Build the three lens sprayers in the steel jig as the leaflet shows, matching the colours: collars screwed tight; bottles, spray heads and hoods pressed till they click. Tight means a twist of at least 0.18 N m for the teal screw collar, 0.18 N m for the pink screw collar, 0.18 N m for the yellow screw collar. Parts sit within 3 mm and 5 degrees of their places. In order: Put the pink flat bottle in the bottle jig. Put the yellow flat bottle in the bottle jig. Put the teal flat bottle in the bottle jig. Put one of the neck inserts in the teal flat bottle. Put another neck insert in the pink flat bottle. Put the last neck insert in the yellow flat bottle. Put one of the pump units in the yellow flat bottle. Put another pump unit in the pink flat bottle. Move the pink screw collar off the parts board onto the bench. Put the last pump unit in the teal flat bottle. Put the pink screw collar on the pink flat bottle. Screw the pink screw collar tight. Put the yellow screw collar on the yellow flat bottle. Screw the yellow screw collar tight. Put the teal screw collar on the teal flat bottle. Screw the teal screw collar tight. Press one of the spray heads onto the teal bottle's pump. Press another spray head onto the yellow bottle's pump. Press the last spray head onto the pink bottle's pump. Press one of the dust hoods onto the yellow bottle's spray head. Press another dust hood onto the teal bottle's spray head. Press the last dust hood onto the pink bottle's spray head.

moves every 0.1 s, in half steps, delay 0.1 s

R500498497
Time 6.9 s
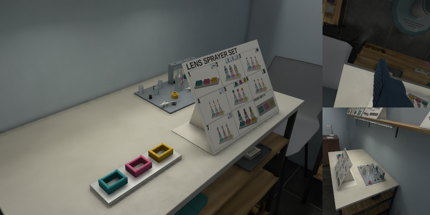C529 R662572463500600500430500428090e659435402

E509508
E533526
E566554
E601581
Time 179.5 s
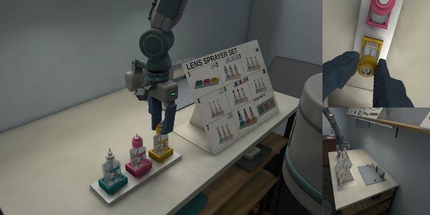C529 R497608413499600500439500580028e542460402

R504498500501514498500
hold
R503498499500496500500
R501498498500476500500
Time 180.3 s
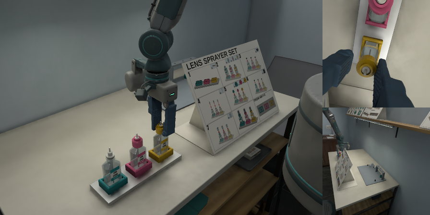C529 R497608413500600500429500571037e541460402

R497498485498384501500
R500498485498384501500
R503498485500386500500
R506496484500386500500
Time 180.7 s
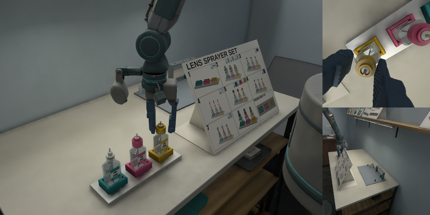C529 R495608410500600500400500498037e541460400

R510496484500384500500
R512496488500384500500
R513498489500384500500
R516498491499386499500
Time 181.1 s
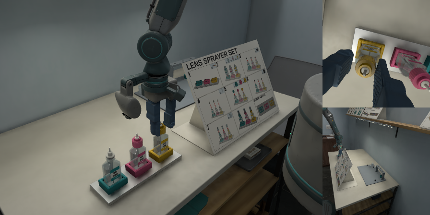C529 R497608407500600500433500426037e541460398

R519498493499386498500
R520496497500386500500
R518496501500384500500
R518496505500384500500
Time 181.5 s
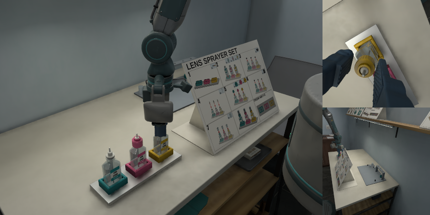C529 R500608406500600500516500401037e542458398

R516498509500384500500
R515498510500386500500
R514498511501390498500
R509498511502408499500
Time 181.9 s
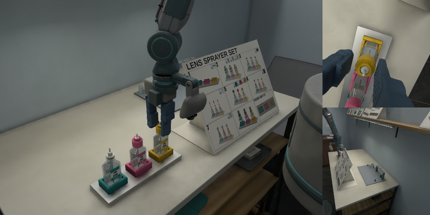C529 R502608407499600500577500436037e542458399

R503498510500432500482
R500498506500462500500
hold
hold
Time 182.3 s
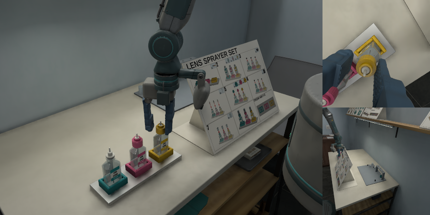C529 R503608409500600500598500481034e543458400

hold
hold
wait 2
R502496498500522500500
R501496496500548500500
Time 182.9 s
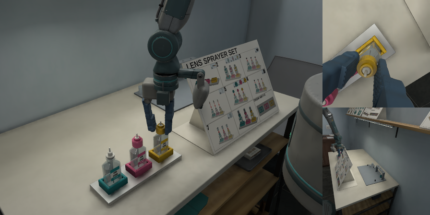C529 R503608409500600500598500482028e543458400

R498496492500580502500
R497498491501600502500
R493498490500612500500
R492498493500616503500
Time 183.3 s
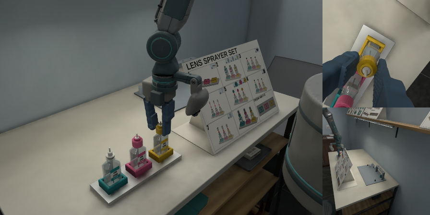C529 R502608408501600500578500438028e542458399

R491498495500616503500
R489498499501616503500
R489496501500616500500
R490496503500616502500
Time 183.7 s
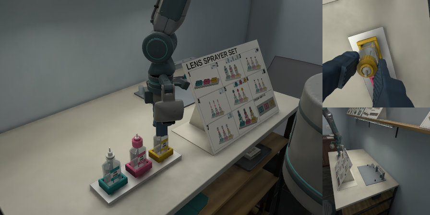C529 R499608407501600500509500400028e541459398

R491498507502616502500
R492498509503614501500
R495498512501614502500
R498496513501616501500
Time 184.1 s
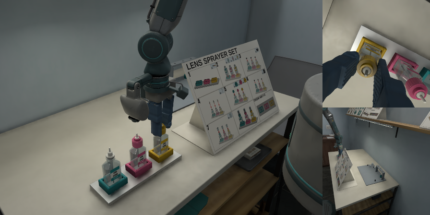C529 R497608408500600500434500425028e541460399

R499498514502616501500
R502498514500616500500
R507498514500616500500
R509498514502616500500
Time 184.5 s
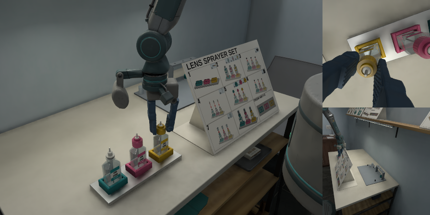C529 R496608410500600499400500496028e541460400

R512498512502616500500
R513498510500612500500
R513496509500592500500
R513496505501568499500
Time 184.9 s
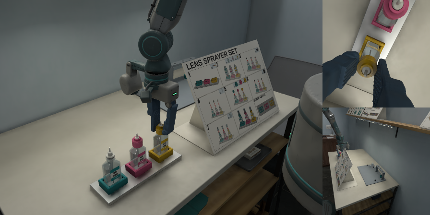C529 R497609413499600500428500569028e541460402

R509496502501538498500
hold
hold
hold
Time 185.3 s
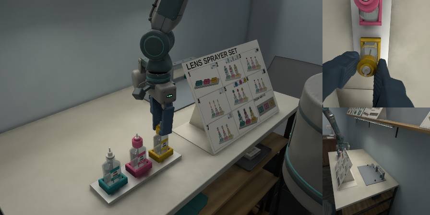C529 R498609414500600500452500588028e541460402

R503496499500502500511
hold
hold
hold
hold
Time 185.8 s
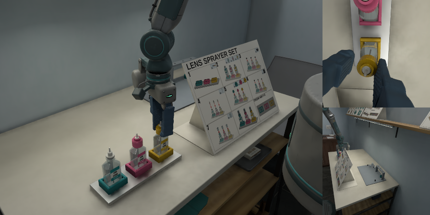C529 R498609414500600500453500588039e541460402

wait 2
R501496503
R501484503
R501464503
R502442505499498502500
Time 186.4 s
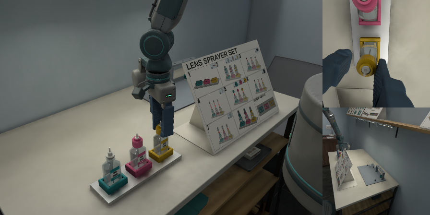C529 R498608414500600500453500588039e542460402

R502428510500492500500
R496442529504470500500
R489478558510440499500
R484512580515416495500
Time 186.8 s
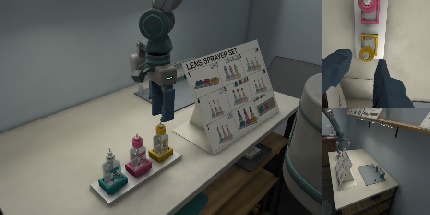C529 R497596416500600501446499584039e548452402

R481528591516408493500
R484530591516406491500
R486528591515406491500
R489526593517406489500
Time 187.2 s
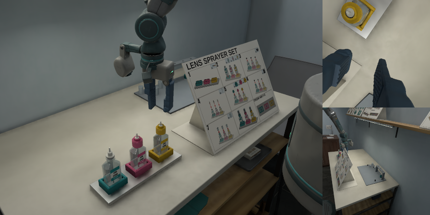C529 R494600434500599511407496538039e545458408

R494524598517406486500
R504522600519408481500
R510516604518408480500
R522508611519410478500
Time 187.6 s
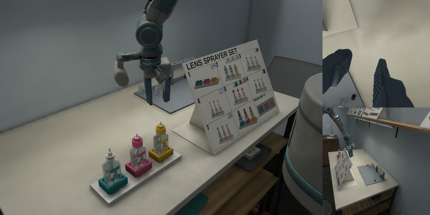C529 R492606453500598522404506473039e542465416

R534502617521410475500
R545500619523412472500
R551504618522412471500
R556510617522412468500
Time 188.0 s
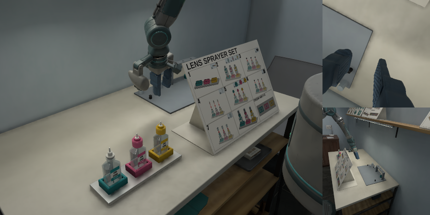C529 R497607476499594535441527424039e545468426

R559516616521414466500
R559520612523414464500
R560524612524416463500
R560528610525416461500
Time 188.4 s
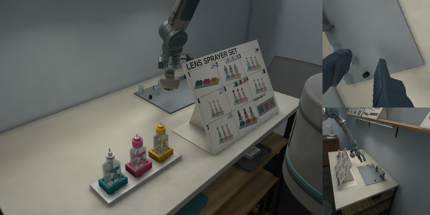C529 R508610500496589546502546411039e551473438

R561528609526418458500
R561526607528420455500
R560522607530422455500
R556514608531424453500
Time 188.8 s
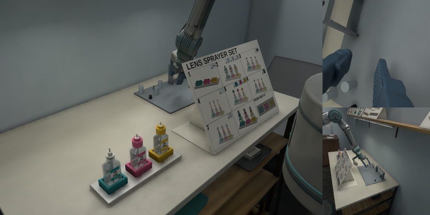C529 R520616522491582557562550439039e558480451

R554508609532426451500
R551500610533428448500
R550496605533430449500
R543490591531442455500
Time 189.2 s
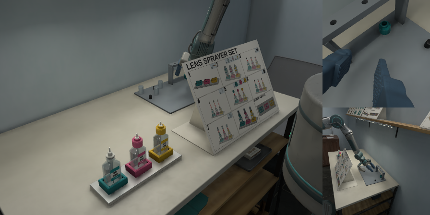C529 R531619545485573567595529490039e567489462

R533488566525458468500
R520490540516472478500
R509492521509484489500
R504494509505494495500
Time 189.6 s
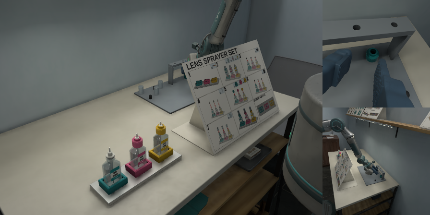C529 R538617560479565573597503525039e574494468

hold
hold
R501498498500500500500
hold
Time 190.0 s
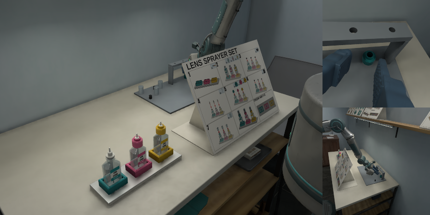C529 R538617561479564574596500527039e575494469

hold
R501496496
hold
R499502504
R499512518
R497524532
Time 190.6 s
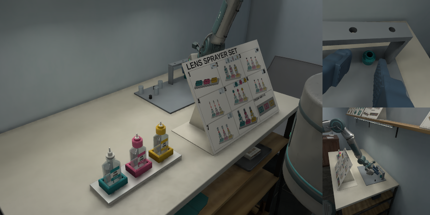C529 R538617562479564574596500528039e575495469

R494532542
R492534541
R490530535
R491520524
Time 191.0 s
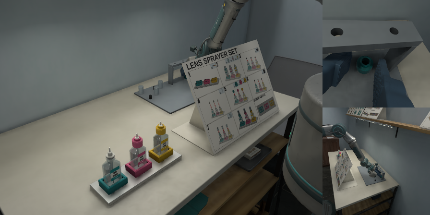C529 R537624570479565573596500528039e576505472

R492512514
R494502507
hold
R499496498
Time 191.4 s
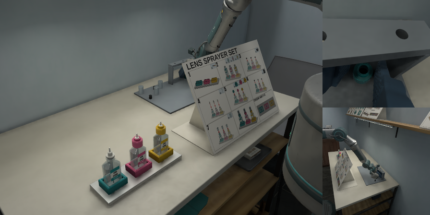C529 R535627574479565573596500528039e575512473

hold
R501498496500500500480
hold
R501496496
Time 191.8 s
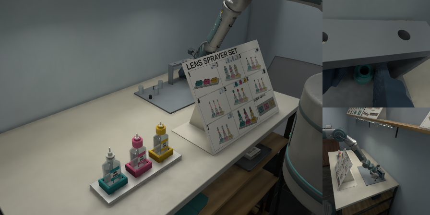C529 R535627574479565573596500528033e575512473

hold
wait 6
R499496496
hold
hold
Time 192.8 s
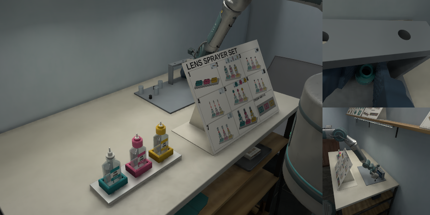C529 R535627574479565573596500528027e575512473

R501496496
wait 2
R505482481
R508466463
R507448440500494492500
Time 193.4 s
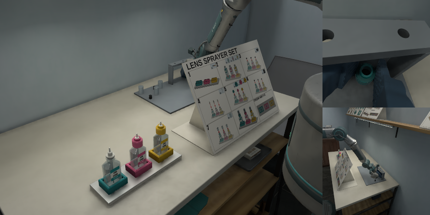C529 R535626572479565573596500528027e575510472

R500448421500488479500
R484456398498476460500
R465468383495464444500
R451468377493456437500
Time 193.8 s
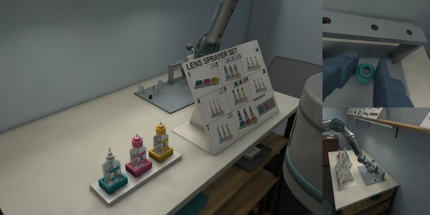C529 R534617555483568571591483539028e572494467

R443464380494452442500
R437456386498452452500
R434448392500454460500
R430440397504458467500
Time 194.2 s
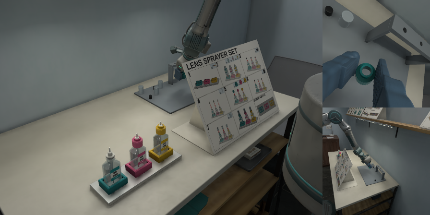C529 R522609532488575565562454564028e562480455

R428436399505464478500
R434438396505474490500
R440440393504486499500
R448444387502496508500
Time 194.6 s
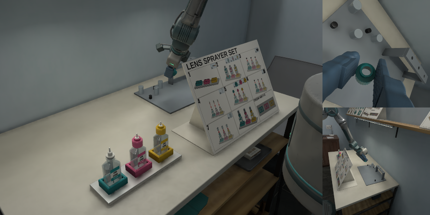C529 R509597512484575565540445574027e556468440

R452446384501506514500
R459448380500514520500
R461450380497518523500
R465452379497520526500
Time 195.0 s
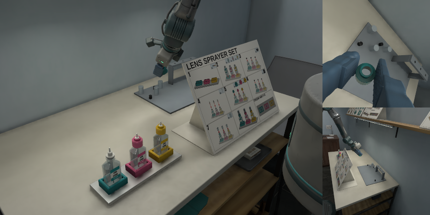C529 R499587488479572566549449571027e552458424

R466454379496520527500
R466458378495522527500
R466464375494520527500
R468474373495518525500
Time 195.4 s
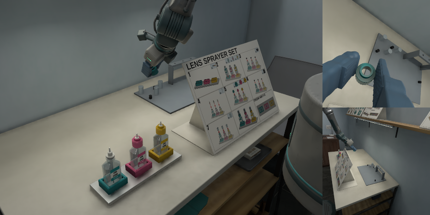C529 R492578464476569568567462563027e551451407

R470482372495516524500
R471494371494516520500
R475504370494514519500
R477514371495512517500
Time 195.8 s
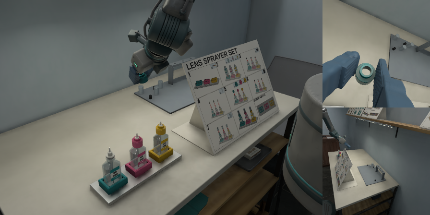C529 R486576437473568568579476556027e549449391

R478522372496510517500
R478526373497508514500
R481530373496508513500
R480530372494508513500
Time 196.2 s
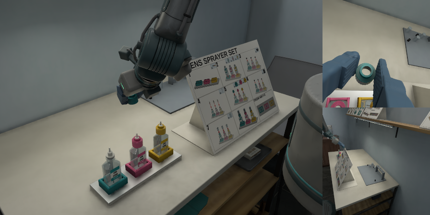C529 R481581411470566569585485550027e544453374

R481530373494506513500
R481530377495506514500
R483528385497506512500
R488522408496506510500
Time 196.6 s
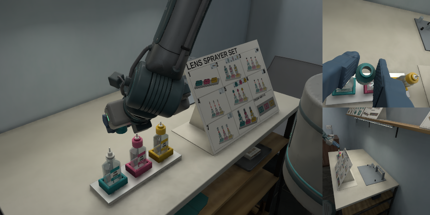C529 R476587386468565569589495546027e541461357

R492514433496504507500
R495506463
R498502481
R501498494499500502500
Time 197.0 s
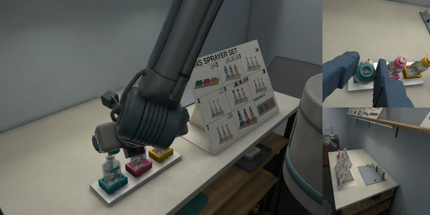C529 R474590373468565569590499543027e541467348

hold
hold
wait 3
R503498504
R505498504
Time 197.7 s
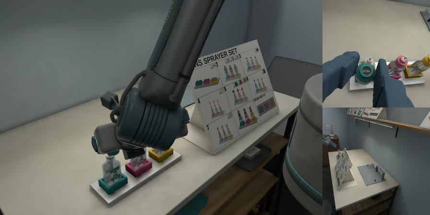C529 R474590373467565569590500543027e541467348

hold
hold
hold
R492502521
